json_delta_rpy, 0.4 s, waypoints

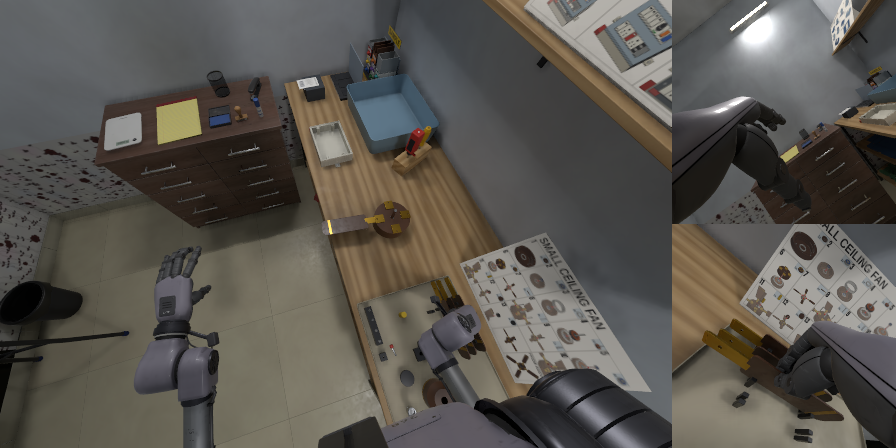R 122 -399 94, 0 0 -100, -3 -100 0, 0, tips 14 40 124, 21 52 126, 5 52 125, -11 41 60, -27 38 55. L 448 280 328, 70 -12 -71, -70 12 -71, 96, tips 15 12 123, 26 -105 124, 5 -106 125, -16 -106 122, -40 -102 103. Base. Head -18 66. Camera 216 -18 915, 39 -13 -91, -31 -95 0

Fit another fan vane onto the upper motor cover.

{"right": {"position": {"x": 28.7, "y": 5.5, "z": 35.8}, "rotation": {"roll": 10.2, "pitch": 1.1, "yaw": -2.0}, "thumb": {"thumb_x": 6.1, "thumb_y": 36.7, "thumb_z": -21.6}, "index": {"index_x": -2.0, "index_y": -21.8, "index_z": -10.7}, "middle": {"middle_x": 0.0, "middle_y": -18.1, "middle_z": -11.2}, "ring": {"ring_x": 0.0, "ring_y": 1.0, "ring_z": -3.4}, "little": {"little_x": 0.0, "little_y": 0.5, "little_z": -1.7}}, "left": {"position": {"x": 0.1, "y": 0.1, "z": 0.0}, "thumb": {"thumb_x": 0.0, "thumb_y": -0.1, "thumb_z": 0.0}, "index": {"index_x": 0.0, "index_y": 0.1, "index_z": 0.0}, "middle": {"middle_x": 0.0, "middle_y": 0.1, "middle_z": 0.0}}, "base": {"forward": 0.2, "left": 0.1, "turn_left": 0.0}, "head": {"pan": 0.1, "tilt": 0.0}}
